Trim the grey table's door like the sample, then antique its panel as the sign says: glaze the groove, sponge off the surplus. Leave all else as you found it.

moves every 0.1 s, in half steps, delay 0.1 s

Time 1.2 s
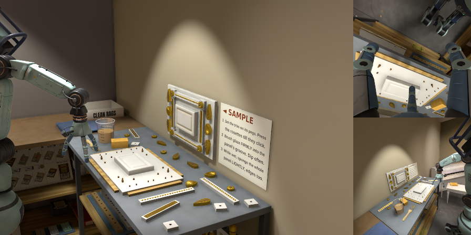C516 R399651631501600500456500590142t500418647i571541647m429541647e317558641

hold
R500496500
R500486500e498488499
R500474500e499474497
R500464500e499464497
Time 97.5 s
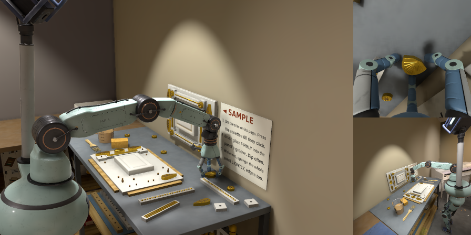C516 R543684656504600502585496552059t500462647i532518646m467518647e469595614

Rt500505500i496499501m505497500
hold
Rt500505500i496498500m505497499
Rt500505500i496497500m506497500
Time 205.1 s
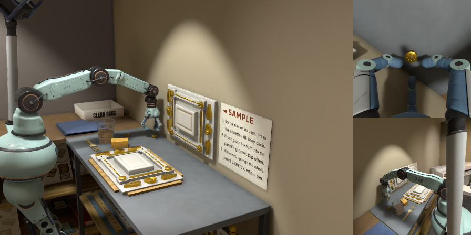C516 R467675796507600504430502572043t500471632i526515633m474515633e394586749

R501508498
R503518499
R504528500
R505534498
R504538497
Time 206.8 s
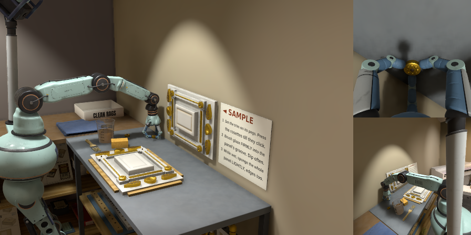C516 R469688795507600504430502572031t500477633i521512633m480511634e396594749

Rt500502498i495498497m505497496
hold
Rt500504499i495498498
hold
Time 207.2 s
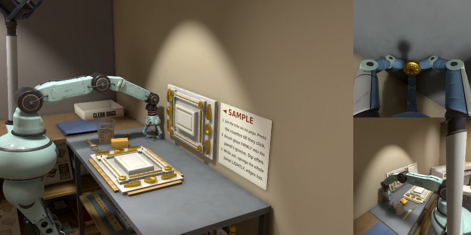C516 R469688795507600504430502572030t500476632i520511632m481511632e396594749

Rm504497498
hold
hold
R496490498
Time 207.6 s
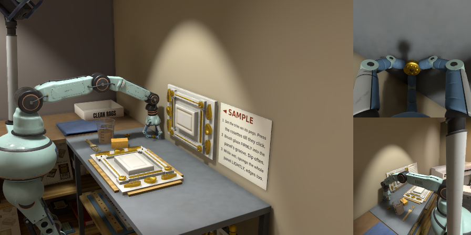C516 R469688795507600504430502572030t500476633i520511632m480511632e396594749

R491478495
R479470488
R468464483
R469462481500502500500
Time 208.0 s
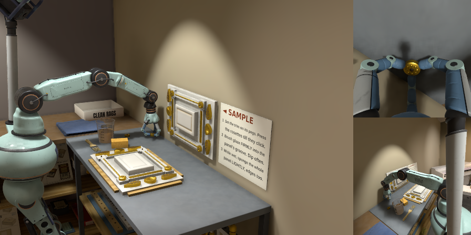C516 R465683794507600504430502572030t500476633i520511632m480510632e395587749

R475466484
R485476485500504500500
R495482484500506500500
R498486471499512502500t500503498i496497498
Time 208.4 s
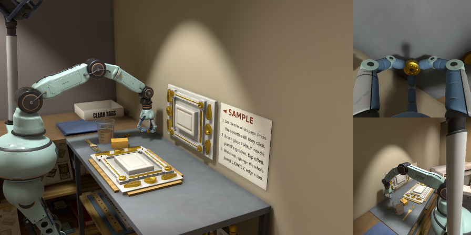C516 R461676790507600504432502574030t500476633i520511632m480510632e391574747

R496492454499516502500
R496494434500524500500
R495496417499534502500i497497498m504498499
R494496408499542502500t500502499i497498499m503498500
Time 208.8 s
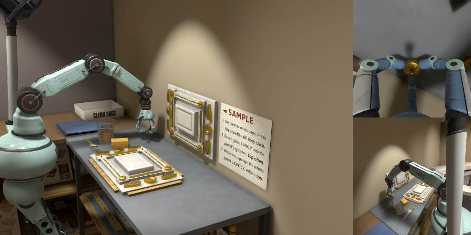C516 R460675778507600503445501583030t500476632i520511632m480510632e391568742

R492498402499546502500
R491500397497552501500m503498499
R493500398497552501500i497498498m503498498
R494500396499552502500
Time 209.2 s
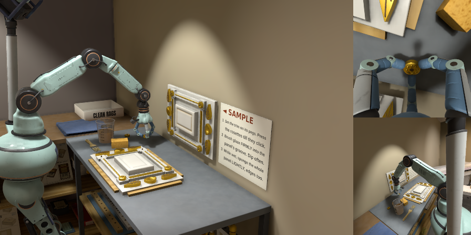C516 R458675756507600500478502598030t500476632i520511633m480511634e391559732

R493500400499548502500m504497498
R493500405497544501500m503498498
R492500411497538501500
R494500424500528500500
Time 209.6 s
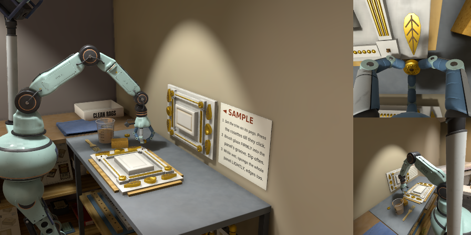C516 R457675735506600497513502599030t500476632i520511632m480510633e391554722

R496500441500518500500
R496500457499512502500
R498500474497508501500
R500500488
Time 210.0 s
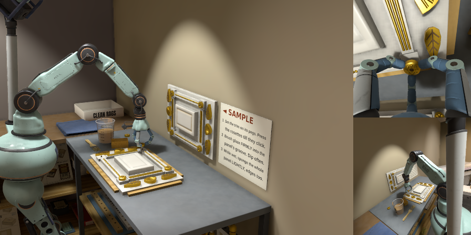C516 R456674722505600497526502596030t500476632i520511632m480511633e391552715

hold
hold
hold
R504506502501500498500
R507512504
